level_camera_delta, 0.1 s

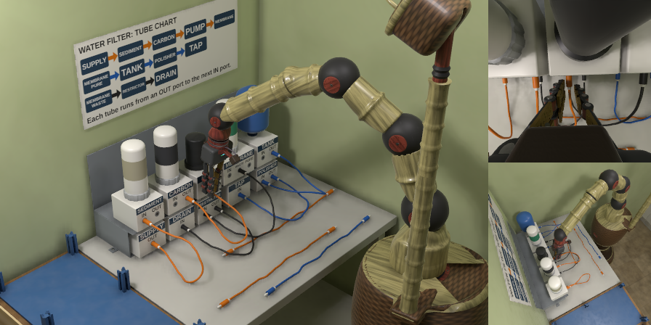R -103 1266 2023, -13 98 12, 69 0 73, 20. Camera 1418, 0 50 87, 100 0 0

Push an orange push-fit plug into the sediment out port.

R503490496500500500500
